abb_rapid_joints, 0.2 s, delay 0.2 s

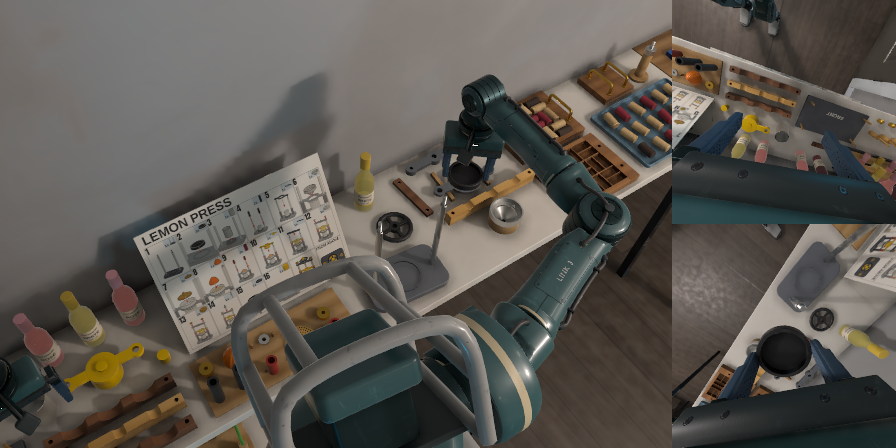R joints 95 76 -89 78 90 -96 42, 440 -539 296, 0 0 -100, 65 76 0, 71. L joints 118 74 -107 111 100 -96 41, 399 359 336, 1 -1 -100, -9 100 -1, 110. Torso joints 487. Base. Camera -151 142 1321, 50 -31 -81, -54 -84 -1
T_ROB_R: MoveAbsJ [95.1,76.5,-88.6,77.9,89.7,-96.4,42.2], vmax, fine, tool0;
T_ROB_R: g_MoveTo 71.0;
T_ROB_L: MoveAbsJ [117.6,73.7,-106.7,110.6,100.5,-96.0,41.3], vmax, fine, tool0;
T_ROB_L: g_MoveTo 110.0;
Set_torso [487.0];
Set_base [0.0,0.0,0.0];

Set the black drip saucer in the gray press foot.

T_ROB_R: MoveAbsJ [96.9,74.6,-87.2,92.2,92.2,-99.6,58.5], vmax, fine, tool0;
T_ROB_R: g_MoveTo 60.0;
T_ROB_L: MoveAbsJ [117.6,73.8,-106.7,110.7,100.4,-95.9,41.3], vmax, fine, tool0;
Set_base [-0.1,-0.1,0.0];
